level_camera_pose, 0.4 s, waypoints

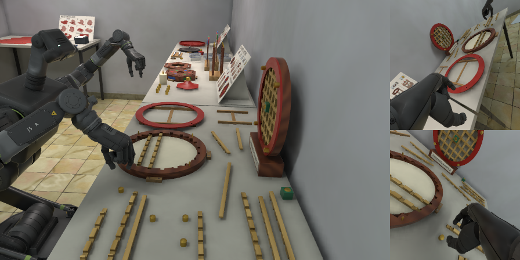R -200 458 727, 5 100 -1, 100 -5 -3, 17, tips 15 24 124, 15 70 125, 6 44 74, -10 41 66, -21 39 60. L -294 394 1514, 13 98 -12, -73 18 66, 41, tips 15 -8 124, 15 -85 126, 6 -44 74, -10 -40 66, -21 -39 60. Base. Camera 547, 1 42 91, 100 -4 0
R450614432505600499600495497017t500500500i500500500m500500500r500500500l500500500 L426598629513598488427518566041t500500500i500500500m500500500r500500500l500500500 B500500500

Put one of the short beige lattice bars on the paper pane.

R444616393505600500600495499017i500499500l499500499 L426598628513598488427517566041t499500500i499500500r499500500l500500499
